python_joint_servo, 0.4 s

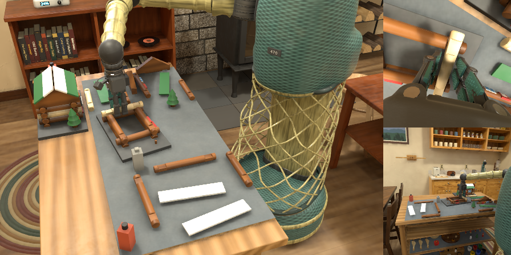R joints 97 60 77 105 92 83 67, 725 -347 65, 0 0 -100, -38 -92 0, 36. Torso joints 601. Base. Camera 1498 678 851, -62 -53 -57, -65 76 -1
arm.servo_j([1.693, 1.049, 1.352, 1.835, 1.598, 1.447, 1.170])
arm.gripper.move(0.036)
torso.move(0.601)
base.move(0.000, 0.000, 0.000)

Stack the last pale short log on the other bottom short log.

arm.servo_j([1.718, 1.051, 1.358, 1.835, 1.620, 1.471, 1.155])
